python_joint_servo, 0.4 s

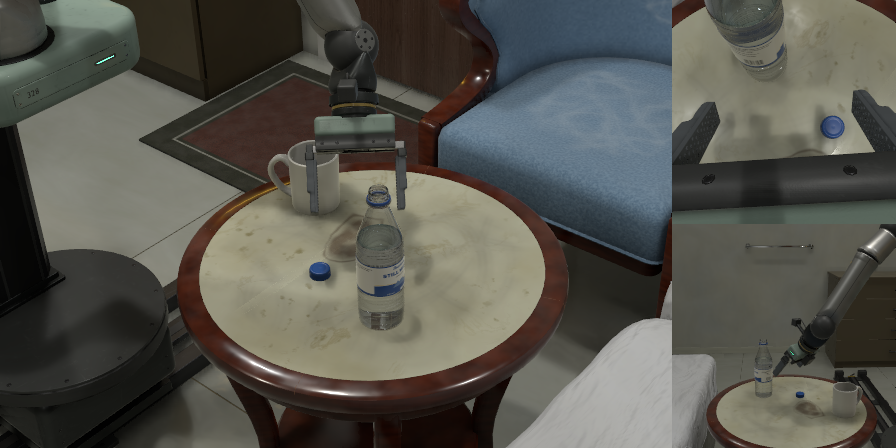R joints -37 59 -14 90 -52 34 -57, 638 149 677, 42 -47 -78, -74 -67 0, 110. Torso joints 418. Camera 1498 -808 1545, -56 60 -57, 75 66 -4
arm.servo_j([-0.638, 1.032, -0.245, 1.575, -0.909, 0.591, -0.999])
arm.gripper.move(0.110)
torso.move(0.418)

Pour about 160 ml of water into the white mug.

arm.servo_j([-0.836, 1.242, -0.434, 1.349, -0.945, 0.905, -0.800])
